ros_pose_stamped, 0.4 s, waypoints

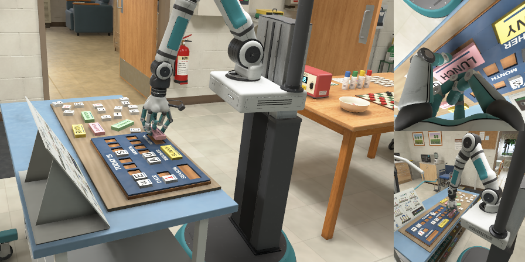R 428 7 66, 8 -2 -100, 99 15 7, 36, tips 0 -37 146, -20 7 93, 11 17 148, -12 17 148, 13 4 122. Base. Camera 806 1489 684, -33 -87 -37, -94 33 7
pose: {position: {x: 0.4284, y: 0.0069, z: 0.0664}, orientation: {x: 0.653, y: 0.756, z: 0.019, w: 0.035}}
gripper: {position: 0.0356}
thumb: {thumb_x: 0.0000, thumb_y: -0.0366, thumb_z: 0.1457}
index: {index_x: -0.0196, index_y: 0.0069, index_z: 0.0930}
middle: {middle_x: 0.0113, middle_y: 0.0169, middle_z: 0.1480}
ring: {ring_x: -0.0118, ring_y: 0.0168, ring_z: 0.1481}
little: {little_x: 0.0130, little_y: 0.0043, little_z: 0.1222}
base: {forward: 0.0000, left: 0.0000, turn_left: 0.000}

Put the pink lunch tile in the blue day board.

pose: {position: {x: 0.4264, y: 0.0075, z: 0.0503}, orientation: {x: 0.652, y: 0.756, z: 0.023, w: 0.049}}
gripper: {position: 0.0207}
thumb: {thumb_x: 0.0000, thumb_y: -0.0272, thumb_z: 0.1427}
index: {index_x: -0.0195, index_y: 0.0067, index_z: 0.0934}
middle: {middle_x: 0.0080, middle_y: 0.0097, middle_z: 0.1445}
ring: {ring_x: -0.0090, ring_y: 0.0098, ring_z: 0.1452}
little: {little_x: 0.0138, little_y: 0.0050, little_z: 0.1208}
base: {forward: -0.0001, left: -0.0001, turn_left: 0.000}
